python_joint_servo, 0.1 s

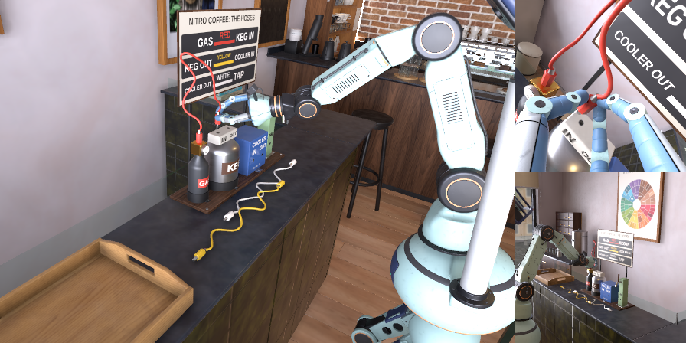R joints -4 12 114 -28 -31 102, 639 112 1179, 91 32 -26, 36 -92 13, 8, tips 0 -25 146, 5 0 147, -5 2 148. Torso joints 274. Base. Camera 100 996 1538, 37 -81 -46, -88 -46 9
arm.servo_j([-0.077, 0.209, 1.994, -0.494, -0.548, 1.785])
arm.gripper.move(0.008)
arm.move_thumb(0.000, -0.025, 0.146)
arm.move_index(0.005, 0.000, 0.147)
arm.move_middle(-0.005, 0.002, 0.148)
torso.move(0.274)
base.move(0.000, 0.000, 0.000)

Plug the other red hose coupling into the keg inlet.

arm.servo_j([-0.059, 0.222, 1.984, -0.526, -0.553, 1.812])
arm.gripper.move(0.020)
arm.move_thumb(0.000, -0.008, 0.139)
arm.move_index(-0.020, -0.012, 0.129)
arm.move_middle(0.020, -0.011, 0.128)
